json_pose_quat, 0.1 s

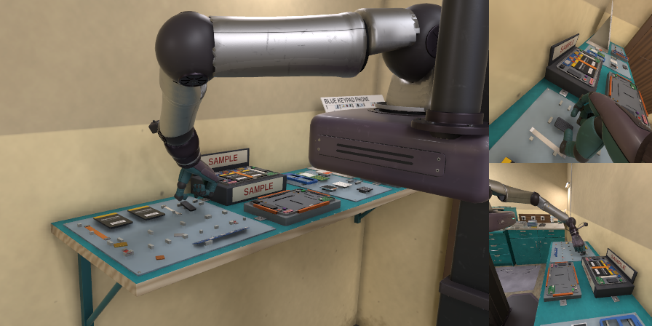R 606 32 24, 27 7 -96, 7 -100 -5, 14, tips 17 27 106, 17 67 108, 7 44 74, -10 40 66, -22 39 59. Base. Camera -255 677 355, 70 -68 -21, -69 -72 3
{"arm": {"position": [0.606, 0.032, 0.024], "rotation": [0.032, -0.990, -0.033, -0.136], "gripper": 0.014, "thumb": [0.017, 0.027, 0.106], "index": [0.017, 0.067, 0.108], "middle": [0.007, 0.044, 0.074], "ring": [-0.010, 0.040, 0.066], "little": [-0.022, 0.039, 0.059]}, "base": [0.000, 0.000, 0.000]}

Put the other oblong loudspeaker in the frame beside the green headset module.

{"arm": {"position": [0.608, 0.033, 0.012], "thumb": [0.017, 0.026, 0.106], "little": [-0.021, 0.039, 0.059]}}
